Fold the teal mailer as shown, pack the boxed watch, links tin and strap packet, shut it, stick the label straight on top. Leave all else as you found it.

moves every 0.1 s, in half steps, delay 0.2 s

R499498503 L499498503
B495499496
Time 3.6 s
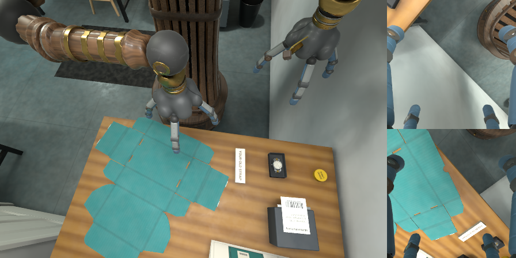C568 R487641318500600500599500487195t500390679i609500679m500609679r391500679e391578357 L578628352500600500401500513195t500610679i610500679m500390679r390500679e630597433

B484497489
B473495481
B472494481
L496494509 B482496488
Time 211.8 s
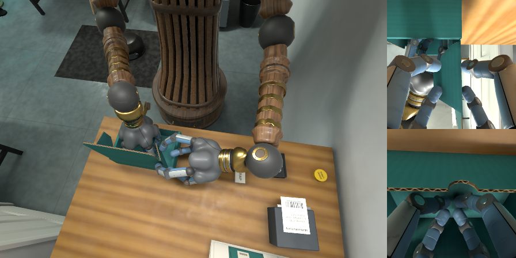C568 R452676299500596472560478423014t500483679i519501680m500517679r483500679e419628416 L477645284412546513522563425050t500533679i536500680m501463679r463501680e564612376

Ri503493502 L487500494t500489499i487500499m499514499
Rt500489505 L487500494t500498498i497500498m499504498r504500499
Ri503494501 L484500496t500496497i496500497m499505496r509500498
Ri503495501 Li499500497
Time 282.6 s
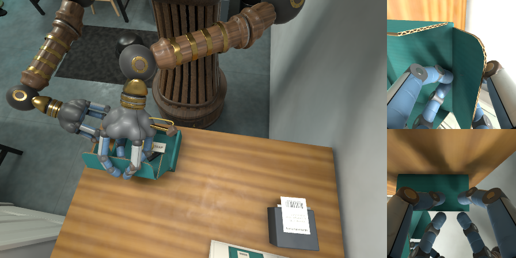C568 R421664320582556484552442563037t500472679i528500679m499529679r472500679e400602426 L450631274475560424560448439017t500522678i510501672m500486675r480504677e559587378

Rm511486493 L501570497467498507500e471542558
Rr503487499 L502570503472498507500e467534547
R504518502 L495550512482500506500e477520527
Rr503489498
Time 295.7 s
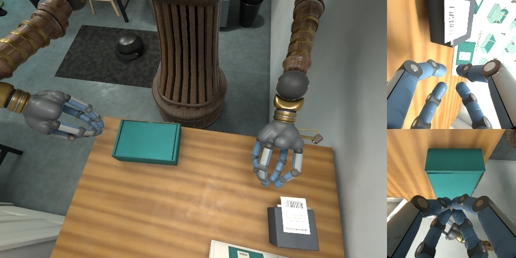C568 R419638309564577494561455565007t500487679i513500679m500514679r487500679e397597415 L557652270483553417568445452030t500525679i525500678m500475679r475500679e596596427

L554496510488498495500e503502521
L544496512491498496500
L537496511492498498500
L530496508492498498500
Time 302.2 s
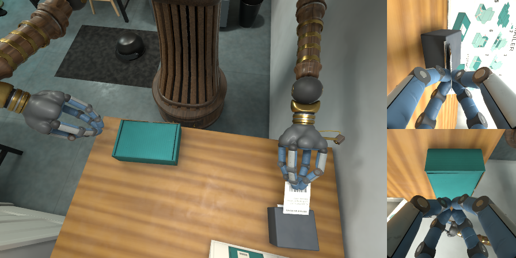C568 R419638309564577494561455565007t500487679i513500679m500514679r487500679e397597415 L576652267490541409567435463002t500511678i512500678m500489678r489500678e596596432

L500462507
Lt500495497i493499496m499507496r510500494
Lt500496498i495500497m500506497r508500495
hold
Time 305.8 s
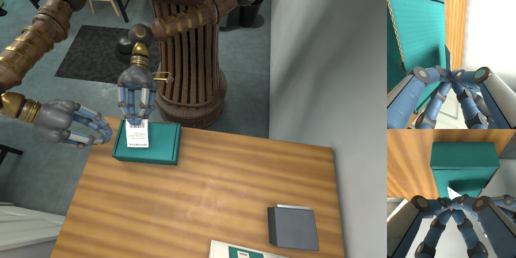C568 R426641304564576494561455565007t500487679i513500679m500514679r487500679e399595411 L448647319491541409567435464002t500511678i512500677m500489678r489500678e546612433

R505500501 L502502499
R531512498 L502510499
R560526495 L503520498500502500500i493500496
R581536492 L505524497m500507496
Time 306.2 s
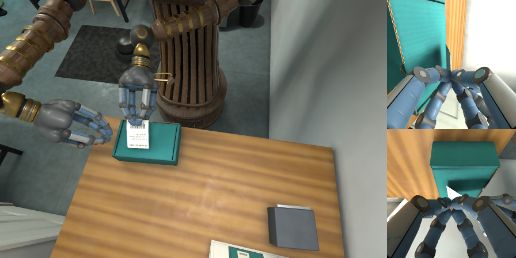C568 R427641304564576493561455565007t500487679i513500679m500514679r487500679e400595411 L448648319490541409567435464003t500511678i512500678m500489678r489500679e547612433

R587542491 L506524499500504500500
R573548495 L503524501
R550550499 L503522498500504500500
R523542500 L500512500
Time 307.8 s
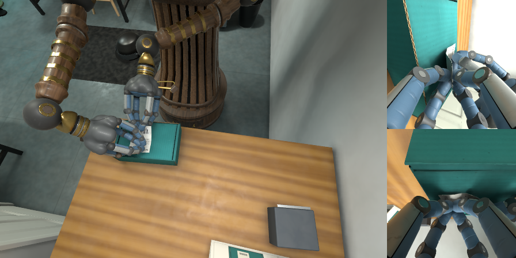C568 R448659301564576493561455565004t500492676i510503677m499515680r486502679e406595409 L449656318487541410566435462004t500512679i513499678m501488678r488500679e548611432

Rt500484508i508491504 Li508501501m498490500r492500500
Rt500483508 Li507501501m498490501
Rt500482508i509491504 Li505501501m496491502
R502522508t500482509i509491504 Lm496492502
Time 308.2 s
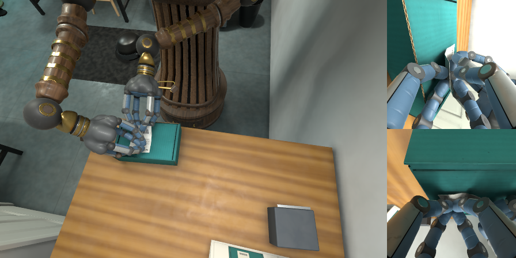C568 R448659301564576493561455565004t500491676i511503677m499515680r486501679e406596409 L449656318488541409566435462019t500520678i521499678m502482677r480500678e548611432

Rt500481509i510490504 Lm495493502
Rt500480509i510490505 Lm499497501
Rt500479509i510490505 Li500500501m500499501
Rt500479510i511490505 Lm501500501
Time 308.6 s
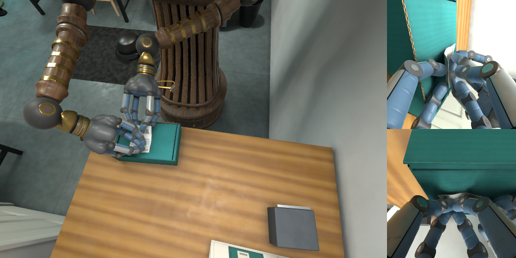C568 R448659301564576493561455566004t500491676i511502677m499515680r486501679e406596409 L449655318487541410566435462027t500522679i525501679m498475679r478500679e548611432

Rt500478510 Li499500500m501501501
Ri512490505 Lm502502501
Rt500477510 Li498499499m502502500
Rt500476510i512489505 L501500502m502503500
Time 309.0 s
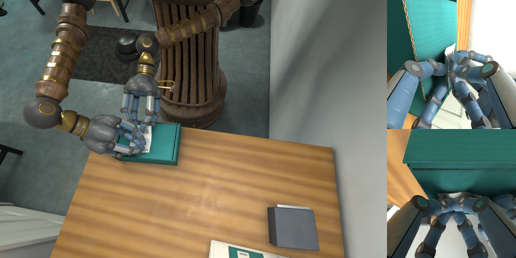C568 R448659301564576493561455566005t500490677i511501678m499514680r486501679e406596409 L449655318487541410566435462028t500522679i525501680m498474679r478500679e548611432

Ri513489506 L503500512m501502499
L502502524i499499500m501502499
Rt500475511 L504504530
Ri514489506 L504504535
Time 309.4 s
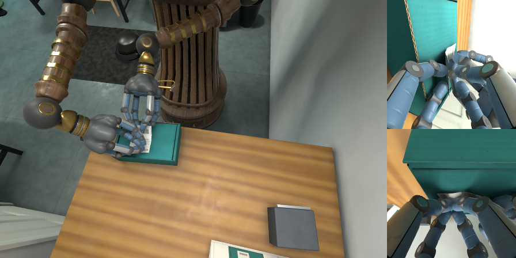C568 R448659301565576493560455566005t500490677i511501678m500514680r486500679e406596409 L449656319487541410566435462025t500522679i523500679m500477680r478500679e549611431

L504504539e524494481
Ri514489506 L503506545500498500500i500500501e520494479
L503512554500494500500e514494476
Ri515489506 L503522556500492500500i499500500e506496478
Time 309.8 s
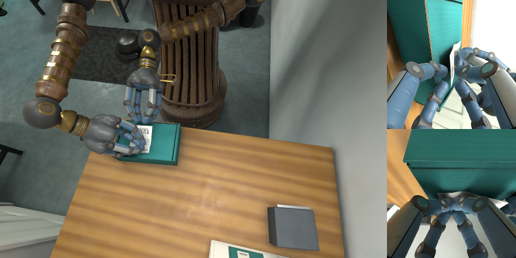C568 R448659301565576493560455566005t500489677i512500678m500514680r486500679e406595409 L450657328487540409566435462024t500522679i522500679m500478679r478500679e555610427

L502544540e497496479
L501558518e489498485
Ri516490506 L500548496e484502500
L498530485
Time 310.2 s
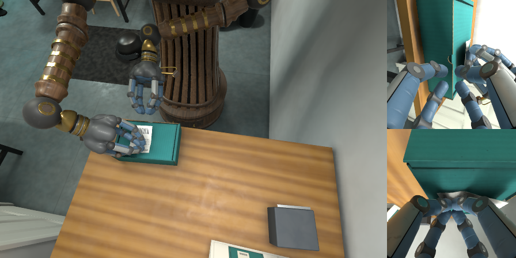C568 R448659301565576493560455566005t500489678i512500678m500514680r486500679e406596409 L451662338490540409567435464024t500522679i522500679m500478679r478500679e556609423

Rt500475510 L500514488
hold
hold
Ri517490507
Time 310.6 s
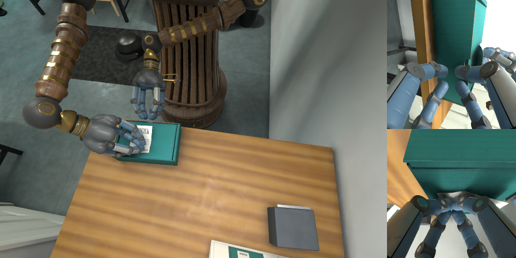C568 R448659301565576493560455566005t500489677i512500678m500514679r486500679e406595409 L451669336491540409567435465024t500522679i522500679m500478679r478500679e553609423

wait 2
L501502497
hold
Ri518490507
hold
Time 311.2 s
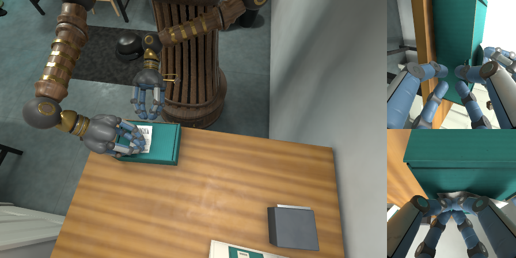C568 R448659301565576493560455566005t500489677i512500678m500514679r486500679e406595409 L451670336491540409567435464024t500522679i522500679m500478679r478500679e553609423

hold
R503516512 L499500498
R503508521i518490508
R503508533 L499500498
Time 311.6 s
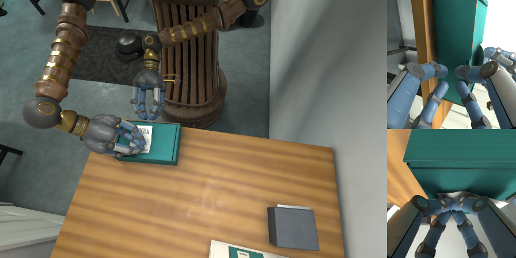C568 R448659301565576493560455566005t500489677i512500678m500514679r486500679e406595409 L451670336491540409567435464024t500522679i522500679m500478679r478500679e553609423

R503514545t500481508 L499498498
R504518551t500486506i513495505 L499498498
R508520553t500489505i511495505 L499498498
R508522553t500493504i510500505
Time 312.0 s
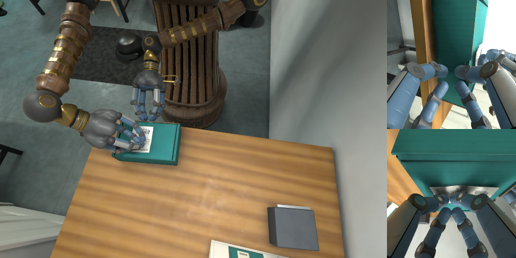C568 R449657305564576492561456566014t500480682i516492681m500513679r487500679e407599415 L451670335491540409567435464024t500522679i522500679m500478679r478500679e553609423

R509522551t500495502i510502504 L501500497
R510528557t500501500i508504503 Lt500502501
R510528561t500506498i504504501 L502500492t500504502
R505510553t500511496i501501500 L503494505t500506504r496502503
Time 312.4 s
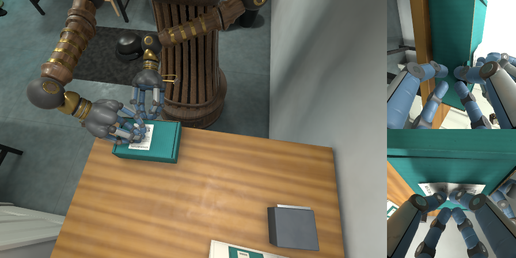C568 R449655312564576489561458567020t500473686i519491683m500513679r487500679e409603424 L450670335491540409567435464021t500519677i522500679m500478679r479499678e553609423

R497488534t500515494i498501499 L507488524t500510506r493502504
R467446498t500508496i498502499 L507476544t500508505
R442426492t500505497i493505497 L508464553t500501500r499500500e523490480
R429420490t500502498i493505497 L507438552t500498499r501500500e523488468
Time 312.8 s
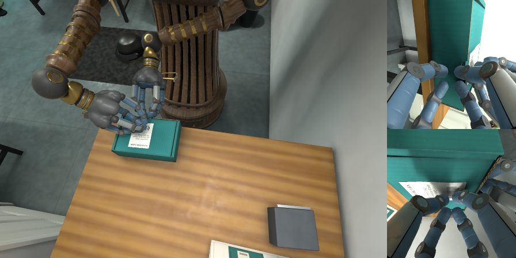C568 R449655320564577491561456566012t500482682i521494683m500513679r487500679e410606430 L450668338491540409567435464024t500522679i522500679m500478679r478500679e555609422

R428422491i495503497 L506418545t500497498
R433430492 L505416536
R446444494 L503430529e508488470
R470466496 L503458517e500490472
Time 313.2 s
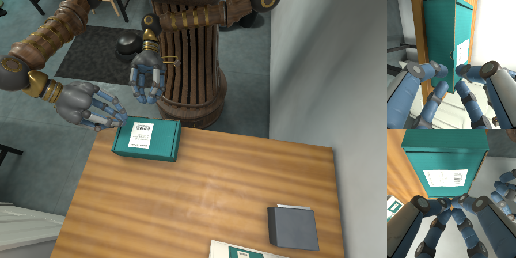C568 R433637317564577493561455565007t500487679i514500680m500513679r487500679e403602423 L452653350490541409567435464025t500523679i522500679m500478679r478500679e562606415

L501486506e496498489
R501500502
hold
hold
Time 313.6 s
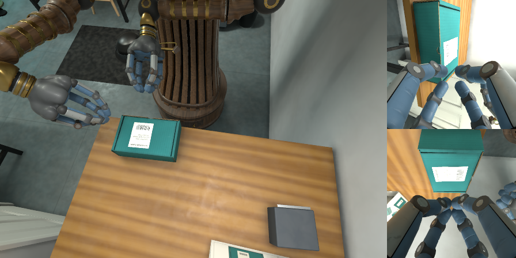C568 R427631316564577493561455565007t500487679i514500679m500513679r487500679e401601421 L452646352491541409567435464024t500522679i522500679m500478679r478500679e562605412

hold
L502500503
hold
L502498503
hold
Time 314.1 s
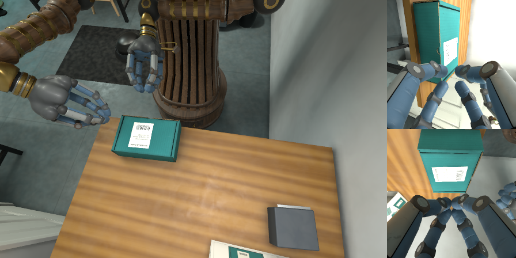C568 R427631316564577494561455565007t500487679i514500679m500513679r487500679e401601420 L452646353491540409567435464024t500522679i522500679m500478679r478500679e562605412

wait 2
R495496503t500495500i505500500m500505500r495500500 L506496503t500505500i505500500m500494500r495500500
R489494504t500489500i511500500m500511500r489500500 L514492504t500511500i511500500m500489500r489500500
R486492504t500484500i516500500m500516500r484500500 L517488506t500516500i516500500m500484500r484500500
R486492504t500482500i518500500m500519500r481500500 L518486508t500518500i519500500m500482500r482500500
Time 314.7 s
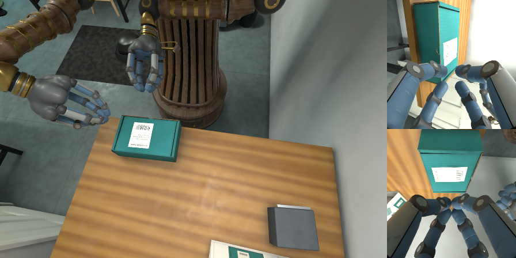C568 R426630316564577494561455565011t500484679i515500679m500515679r485500679e401601420 L453645353491540409567435464029t500524679i524500679m500476679r476500679e562605411

R481490504t500483500i518500500m500518500r482500500 L523484508t500514500i515500500m500485500r485500500
R480488505 L525484507
R478488506 L526484508
R475488505 L528482509
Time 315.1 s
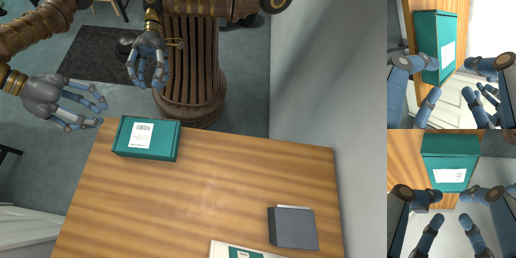C568 R422629317564577493561455565052t500463679i535500678m500535679r465500678e400600420 L457642354490540409567435464067t500544679i543500679m500457678r457500679e566603409

R474486503 L527480510
R475486505 L527480507
R478488506 L526482508
R480490505 L526484508e521492500
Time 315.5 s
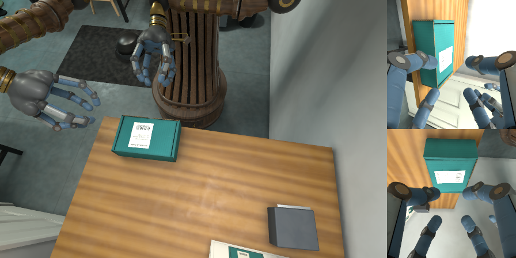C568 R417626317564577493561455565060t500460679i540500679m500539679r461500679e398600420 L463639356490541409567435464072t500546679i545500679m500455679r454500679e572600406

R481490504 L523484508
R484492505 L520486507
R487492505 L517488506
R489492504 L515490505
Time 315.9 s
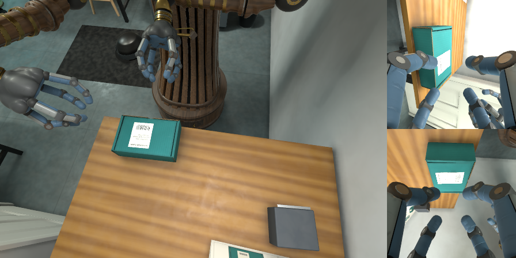C568 R412624318564576493561455565060t500460679i540500679m500539679r461500679e396599419 L468635357490541409567435464072t500546679i545500679m500455679r454500679e577598405

R492494502
hold
hold
hold
